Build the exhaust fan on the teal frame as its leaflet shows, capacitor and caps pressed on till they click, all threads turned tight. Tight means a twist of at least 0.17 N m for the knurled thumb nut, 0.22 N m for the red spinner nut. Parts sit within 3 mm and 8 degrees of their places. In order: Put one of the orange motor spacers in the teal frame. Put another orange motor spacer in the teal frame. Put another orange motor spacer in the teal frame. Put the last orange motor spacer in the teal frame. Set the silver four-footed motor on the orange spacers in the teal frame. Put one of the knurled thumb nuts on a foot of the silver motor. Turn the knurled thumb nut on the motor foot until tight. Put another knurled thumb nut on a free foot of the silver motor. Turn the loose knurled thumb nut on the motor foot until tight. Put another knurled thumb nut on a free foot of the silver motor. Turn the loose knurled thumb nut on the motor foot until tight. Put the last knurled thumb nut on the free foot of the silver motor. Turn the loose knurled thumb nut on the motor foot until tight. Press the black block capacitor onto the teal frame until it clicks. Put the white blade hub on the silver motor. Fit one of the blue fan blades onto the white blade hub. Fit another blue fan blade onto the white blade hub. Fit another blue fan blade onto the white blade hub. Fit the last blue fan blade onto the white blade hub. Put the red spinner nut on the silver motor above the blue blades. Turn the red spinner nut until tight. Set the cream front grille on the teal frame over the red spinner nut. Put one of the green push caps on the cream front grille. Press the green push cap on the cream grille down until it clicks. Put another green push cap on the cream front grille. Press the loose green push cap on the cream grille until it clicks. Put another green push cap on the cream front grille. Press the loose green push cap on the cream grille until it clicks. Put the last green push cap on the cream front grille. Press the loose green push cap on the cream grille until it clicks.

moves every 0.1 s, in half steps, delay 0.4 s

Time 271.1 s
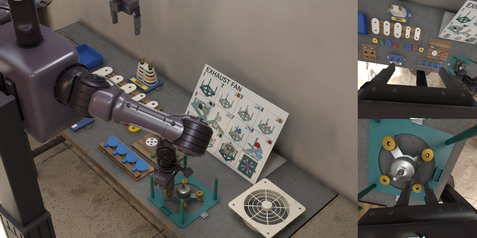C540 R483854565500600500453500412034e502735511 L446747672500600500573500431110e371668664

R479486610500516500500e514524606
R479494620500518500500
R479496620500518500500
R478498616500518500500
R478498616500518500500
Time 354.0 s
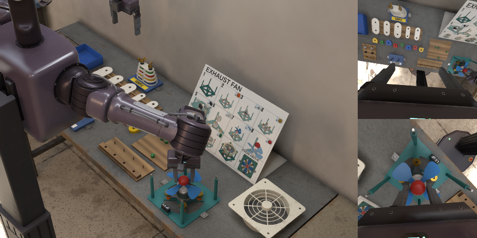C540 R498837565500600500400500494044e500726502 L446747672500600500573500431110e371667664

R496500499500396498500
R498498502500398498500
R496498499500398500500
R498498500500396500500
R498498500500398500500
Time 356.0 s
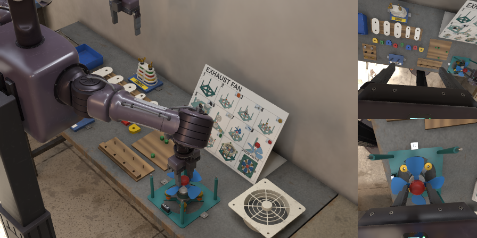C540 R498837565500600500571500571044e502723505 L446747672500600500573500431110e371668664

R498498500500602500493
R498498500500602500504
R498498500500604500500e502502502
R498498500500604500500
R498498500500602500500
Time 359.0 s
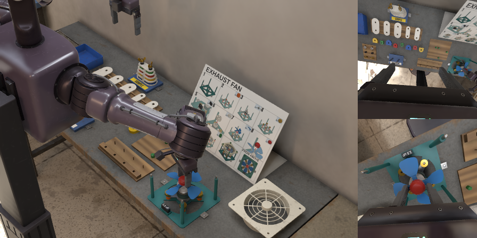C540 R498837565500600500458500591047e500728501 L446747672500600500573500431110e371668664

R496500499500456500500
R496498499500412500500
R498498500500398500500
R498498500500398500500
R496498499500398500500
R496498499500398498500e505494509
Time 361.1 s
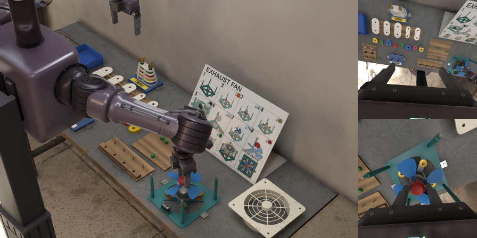C540 R498837565500600500544500410045e501725503 L446747672500600500573500431110e371668664

R496498499500398500500
R498498502500398498500
R496498499500398500500
R496498499500398500500
R498498500500404500487
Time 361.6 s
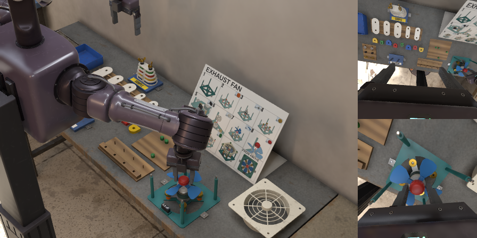C540 R498837565500600500599500487045e501723504 L446747672500600500573500431110e371668664

R498498500500436500500
R498498500500480500500
R496500499500536500500e503498505
R496500499500580500500
R498498500500600500500
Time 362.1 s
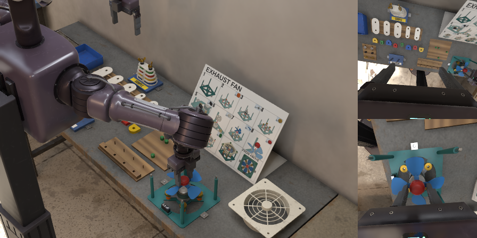C540 R498837565500600500571500571045e502723505 L446747672500600500573500431110e371668663

R498498500500604500500
R498498500500604500496
R498498500500602500500e501502504
R498498500500602500500
R498498500500604500500
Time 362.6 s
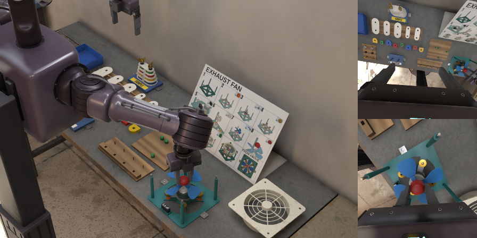C540 R498837565500600500597500523035e502723505 L446747672500600500573500431110e371668664

R498498500500604500500
R498498500500602500500
R498498500500602500500e503498507
R498498500500602500500
R498498500498604500500
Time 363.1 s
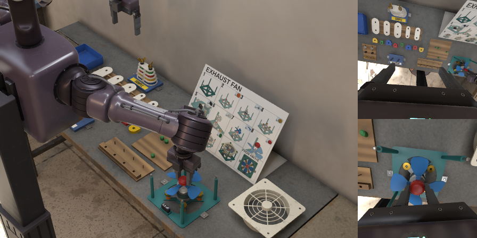C540 R497837565500600500573500432035e501724504 L446747672500600500573500431110e371668663

R498498500498604500500
R498498500500602500500
R498498500500602500500
R498498498498604500500
R498498498498604500500
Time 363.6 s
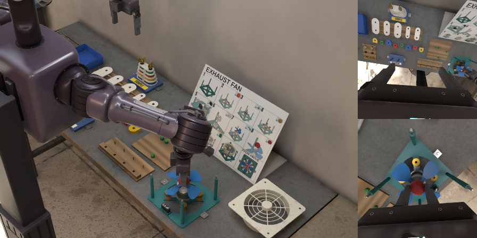C540 R497837565500600500485500401035e501725503 L446747672500600500573500431110e371668663

R498498498500602500500e501502506
R498498498500602500500
R498498498500602500500
R498498498500604500500
R498498498500604500500
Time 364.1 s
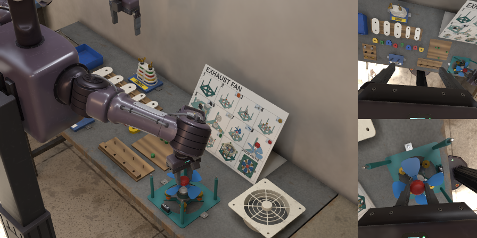C540 R498837565500600500409500458035e500727502 L446747672500600500573500431110e371668664

R498498500500604500500
R498498500500602500500e503502507
R498498500500596500510
R498498500500564500500
R498496500500526500500
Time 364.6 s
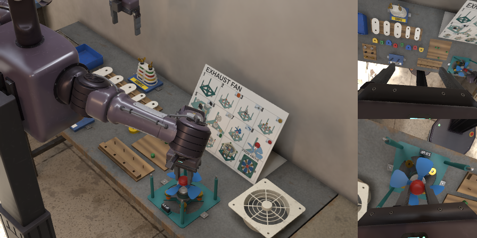C540 R498837565500600500415500552035e500728502 L446747672500600500573500431110e371668664

R498496500500508500500
R496498499
hold
hold
hold
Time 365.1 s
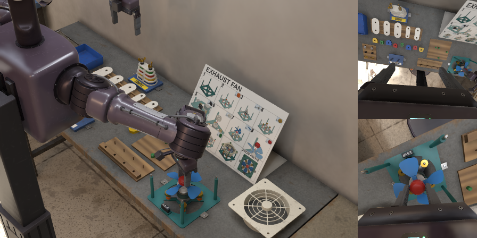C540 R498837565500600500458500591045e500728502 L446747672500600500573500431110e371668664

hold
R498498500500456500500
R498498500500412500500
R498498500500398500500
R496498499500398500500e507490509
R496498499500398500500
R498498500500398500500
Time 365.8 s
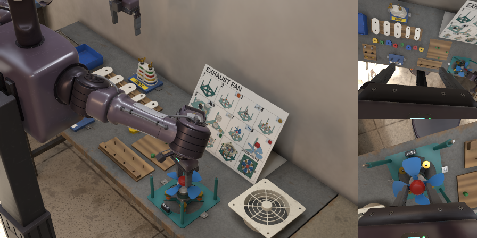C540 R498837565500600500438500579045e500728502 L446747672500600500573500431110e371668664

R496498499500396500500
R498498500500396500500
R498498500500398498500
R496498499500398498500
R496498499500398500500
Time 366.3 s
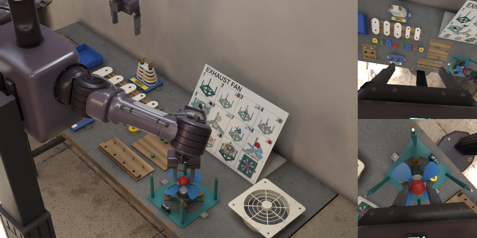C540 R498837565500600500400500494045e500726502 L446747672500600500573500431110e371668664

R498498500500398500500e504496511
R498498500500398500500
R498498502500396500500
R496498499500396500500
R496498499500398498500e505494509
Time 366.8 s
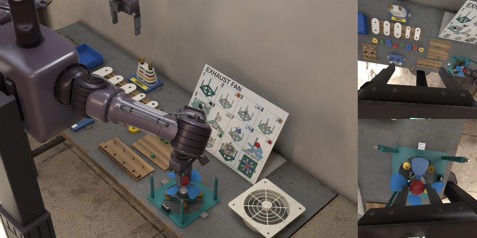C540 R498837564500600500450500414045e500726502 L446747672500600500573500431110e371668664

R498498500500398498500
R498498500500396500500
R496498499500396500500
R498498500500398500500
R498498500500398500500e505492507
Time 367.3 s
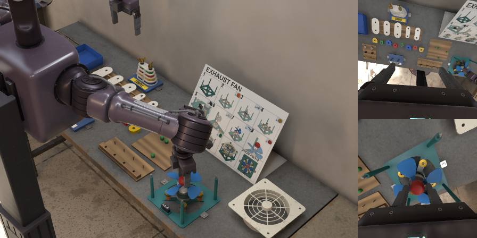C540 R498837565500600500544500410045e501725503 L446747672500600500573500431110e371668664

R496498499500396500500
R496498499500398500500
R498500500500398500500
R498498500500398500500e506490511
R496498499500404500487
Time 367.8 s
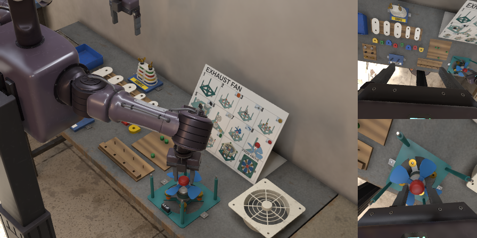C540 R498837565500600500599500487045e501724504 L446747672500600500573500431110e371668664

R498498502500436500500
R498498500500480500500
R498498500500536500500
R498498500500582500500
R498498500500600498500
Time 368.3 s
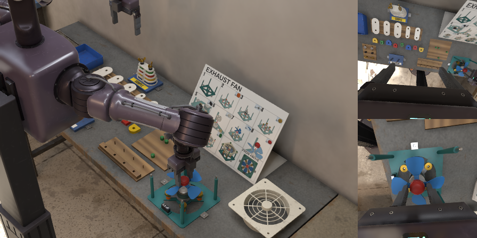C540 R498837565500600500571500571045e502722505 L446747672500600500573500431110e371668664

R498498500500602498494
R498498500500602500500
R498498500500604500500e501502504
R498498500500604500500
R498498500500604500500
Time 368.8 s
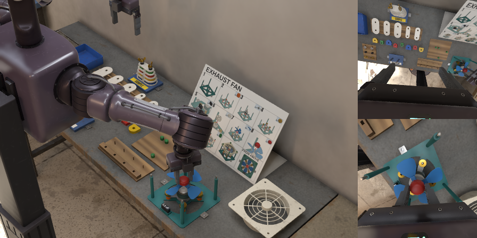C540 R498837565500600500597500524037e502723505 L446747672500600500573500431110e371668664

R498498500500602500500
R498498500500602500500
R498498500500604500500
R500498500500604500500e503498505
R500498500500602500500
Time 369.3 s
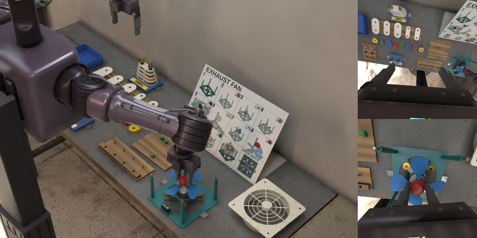C540 R497837565500600500573500432037e501724504 L446747672500600500573500431110e371667664

R500498500500602498500
R500498500500604498500
R500498500500604500500
R498496498500602500500
R498496498500602500500
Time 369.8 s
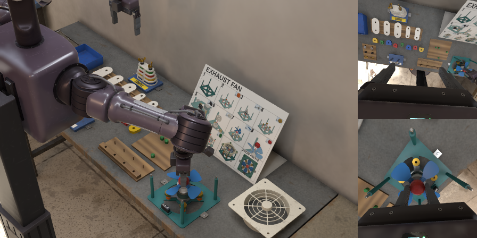C540 R497837565500600500485500401037e501725503 L446747672500600500573500431110e371668664

R498496498498602500500
R498496498498604500500e503502507
R498496498500604500500
R498496498500604500500
R498496498500602500500
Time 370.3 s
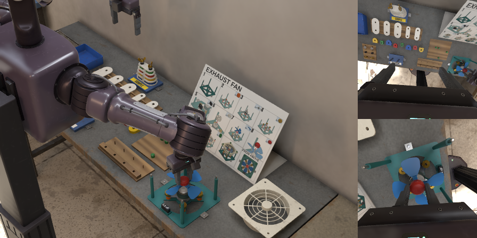C540 R497837565500600500410500457037e500727502 L446747672500600500573500431110e371668663

R498496498500602500500e503498507
R498496498500602500500
R498496500500596500510
R498496500500564500508
R498496500500528500500
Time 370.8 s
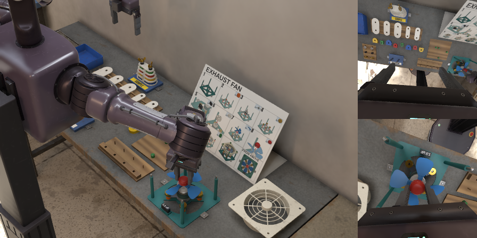C540 R498837565500600500414500552037e500728501 L446747672500600500573500431110e371668664

hold
hold
R496498499500500500500
hold
hold
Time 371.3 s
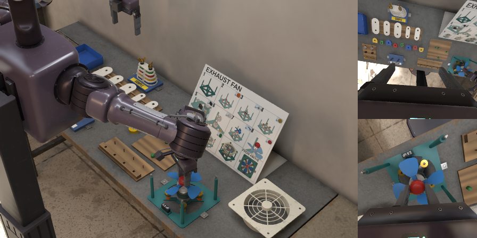C540 R498837565500600500458500591042e500728502 L446747672500600500573500431110e371668664

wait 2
R496498499500454500500
R496498499500408500500
R498498500500392500500
R498498500500392500500
R496498499500392500500e505494507
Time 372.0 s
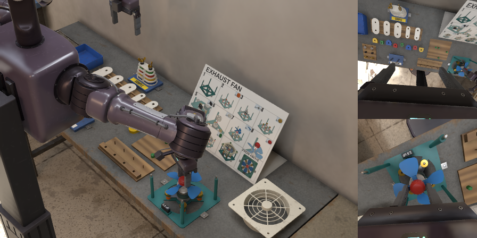C540 R498837565500600500454500589045e500728501 L446747672500600500573500431110e371668664

R496498499500390500500
R498498500500390498500
R498498500500392498500
R498498500500392500500
R496498499500390500500e506492511
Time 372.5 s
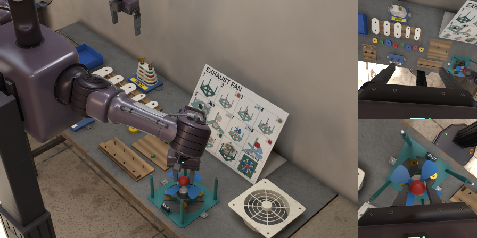C540 R498837565500600500400500507045e500727502 L446747672500600500573500431110e371668664

R496498499500390498500
R498498502500390498500
R496498499498392500500
R498498500500392500500
R498498500500390500500
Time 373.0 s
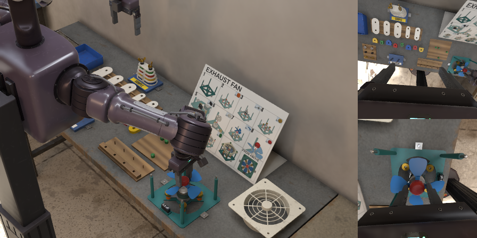C540 R498837564500600500443500418045e500726502 L446747672500600500573500431110e371668664

R498498500500392500500
R496498499500392500500e505494509
R496498499500390500500
R498498500500390498500
R498500500500392500500
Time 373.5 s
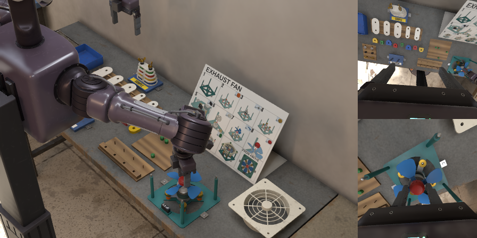C540 R498837565500600500542500409045e501725503 L446747672500600500573500431110e371668663

R496498499500392500500e505494509
R496498499500392500500
R498498502502390500500
R498498500500398500488e505494509
R498498498500434500500
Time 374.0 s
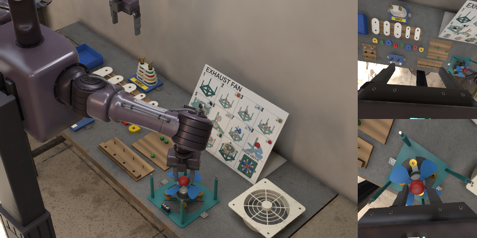C540 R498837565500600500600500490045e501724504 L446747672500600500573500431110e371668664

R498498500500478500500
R496498499500538500500
R496498501500586500500
R498498502500606500500
R498498502500608500500e502502502
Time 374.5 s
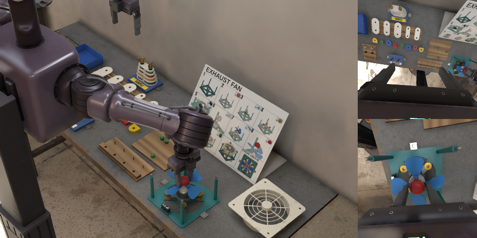C540 R498837565500600500575500566045e502722505 L446747672500600500573500431110e371668663

R498498502500608500494
R498498502500610500500
R498498502500610500500
R500498500500610498500
R500498500500610498500e502500502
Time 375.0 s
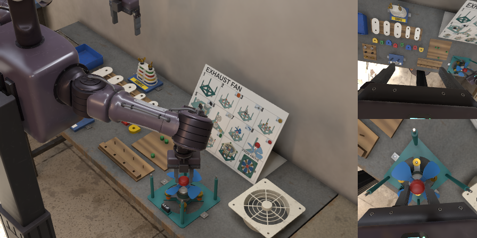C540 R498837564500600500599500489037e501723504 L446747672500600500573500431110e371668664

R500498500500610500500
R500498500500608500500
R500498500500608498500
R500498500500610498500
R500498500500610500500
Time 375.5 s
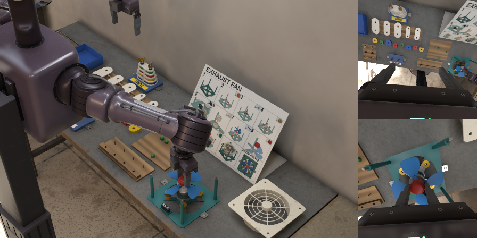C540 R497837565500600500540500408037e501725503 L446747672500600500573500431110e371668664

R500498498500608500500e502500502
R500498498498610500500
R500498498498610500500
R498498498498608500500
R498498498500610500500
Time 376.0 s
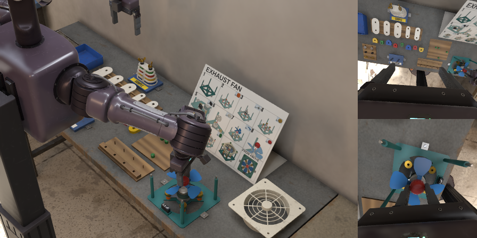C540 R497837565500600501442500419037e500726502 L446747672500600500573500431110e371668664

R498498498500610500500
R498496498500610500500e501500504
R498496498500608500500
R498496498500608500500
R496496497500602502510
